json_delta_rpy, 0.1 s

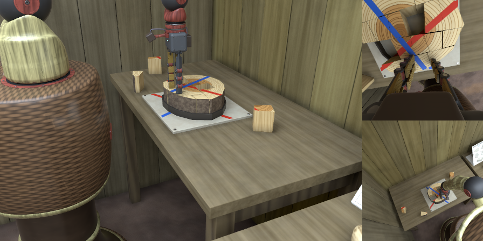R 424 144 102, 0 0 -100, 7 -100 0, 44. Base. Camera 258 -904 497, 15 88 -44, 98 -17 -1

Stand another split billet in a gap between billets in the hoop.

{"arm": {"position": {"x": 0.1, "y": 0.1, "z": 0.9}, "grip": 0.43}}
